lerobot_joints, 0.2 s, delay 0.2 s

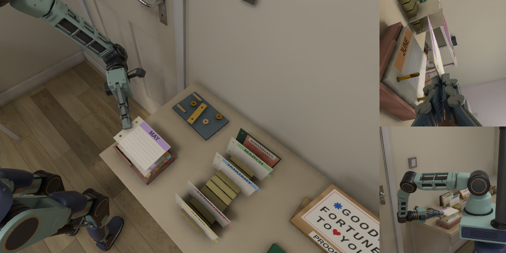R joints -5 86 -26 76 -26 86 -120, 319 -282 108, -80 -59 -13, -13 -5 99, 2. Torso joints 423. Base. Camera 56 -579 676, 49 17 -86, 35 -94 2
{"j1.pos": -4.9, "j2.pos": 86.1, "j3.pos": -26.3, "j4.pos": 75.7, "j5.pos": -25.6, "j6.pos": 85.9, "j7.pos": -119.6, "grip.pos": 1, "t1.pos": 422.6, "forward.pos": 0.0, "left.pos": 0.0, "turn_left.pos": 0.0}

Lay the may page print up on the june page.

{"j1.pos": -2.7, "j2.pos": 89.8, "j3.pos": -24.7, "j4.pos": 70.3, "j5.pos": -25.9, "j6.pos": 89.7, "j7.pos": -123.9, "grip.pos": 0, "t1.pos": 422.6, "forward.pos": -0.1, "left.pos": -0.1, "turn_left.pos": 0.0}
